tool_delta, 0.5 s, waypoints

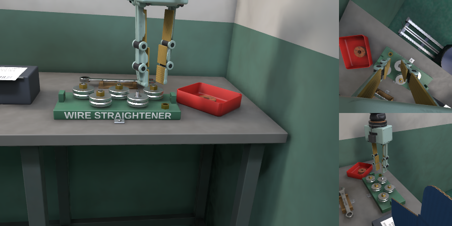R -26 199 735, 0 100 0, -81 0 -59, 40. Camera 307, 3 37 93, 100 -7 0

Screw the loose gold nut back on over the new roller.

R523474527501500455494
